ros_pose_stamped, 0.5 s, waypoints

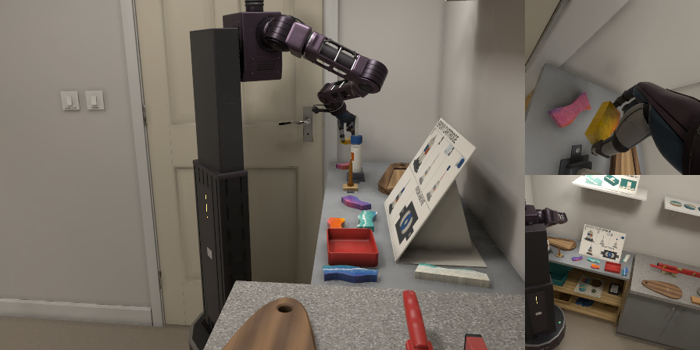R 408 -59 976, 7 -23 -97, 94 35 -2, 42, tips 13 2 105, 13 76 106, 5 37 53, -9 36 47, -18 35 43. Base. Camera -701 -1571 1330, 42 87 -26, 90 -44 -3
pose: {position: {x: 0.4077, y: -0.0591, z: 0.9762}, orientation: {x: 0.563, y: 0.817, z: -0.079, w: 0.094}}
gripper: {position: 0.0424}
thumb: {thumb_x: 0.0127, thumb_y: 0.0016, thumb_z: 0.1048}
index: {index_x: 0.0126, index_y: 0.0757, index_z: 0.1059}
middle: {middle_x: 0.0054, middle_y: 0.0374, middle_z: 0.0527}
ring: {ring_x: -0.0089, ring_y: 0.0358, ring_z: 0.0469}
little: {little_x: -0.0183, little_y: 0.0347, little_z: 0.0431}
base: {forward: 0.0000, left: 0.0000, turn_left: 0.000}

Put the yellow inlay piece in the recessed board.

pose: {position: {x: 0.4802, y: -0.1346, z: 0.9848}, orientation: {x: 0.765, y: 0.624, z: -0.123, w: 0.104}}
gripper: {position: 0.0270}
thumb: {thumb_x: 0.0130, thumb_y: 0.0137, thumb_z: 0.1057}
index: {index_x: 0.0137, index_y: 0.0636, index_z: 0.1064}
middle: {middle_x: 0.0055, middle_y: 0.0374, middle_z: 0.0526}
ring: {ring_x: -0.0091, ring_y: 0.0360, ring_z: 0.0465}
little: {little_x: -0.0177, little_y: 0.0339, little_z: 0.0438}
